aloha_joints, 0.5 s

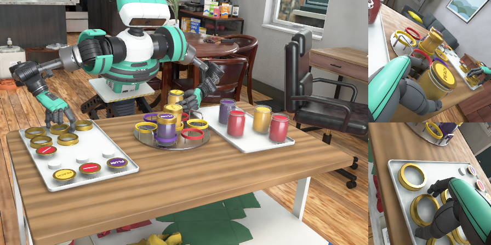R joints 141 128 -108 117 101 -79 -43, 354 -478 20, 1 0 -100, 83 56 1, 79, tips 15 0 124, 24 94 126, 6 93 125, -10 40 66, -21 39 60. L joints 32 57 -35 129 105 -28 31, 419 2 53, -33 -91 -25, -94 35 -1, 59, tips 15 -10 124, 21 -85 125, 4 -85 125, -13 -85 122, -27 -81 109. Torso joints 120. Base. Camera 1612 -965 580, -71 60 -37, 63 77 6
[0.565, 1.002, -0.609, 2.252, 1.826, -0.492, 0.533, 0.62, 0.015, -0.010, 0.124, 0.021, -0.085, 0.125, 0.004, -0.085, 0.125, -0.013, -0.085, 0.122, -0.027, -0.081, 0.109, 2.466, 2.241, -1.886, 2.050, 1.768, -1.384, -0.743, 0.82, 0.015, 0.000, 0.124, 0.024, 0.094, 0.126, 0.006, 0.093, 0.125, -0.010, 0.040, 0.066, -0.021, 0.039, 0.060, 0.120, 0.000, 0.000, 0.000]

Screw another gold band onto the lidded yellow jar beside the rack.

[0.561, 1.003, -0.606, 2.253, 1.833, -0.491, 0.531, 0.47, 0.017, -0.051, 0.113, 0.021, -0.062, 0.122, 0.004, -0.071, 0.123, -0.012, -0.078, 0.121, -0.029, -0.081, 0.109, 2.487, 2.246, -1.894, 2.051, 1.759, -1.397, -0.740, 0.55, 0.015, 0.007, 0.124, 0.024, 0.087, 0.125, 0.006, 0.086, 0.125, -0.010, 0.040, 0.065, -0.021, 0.039, 0.060, 0.119, 0.000, 0.000, 0.000]
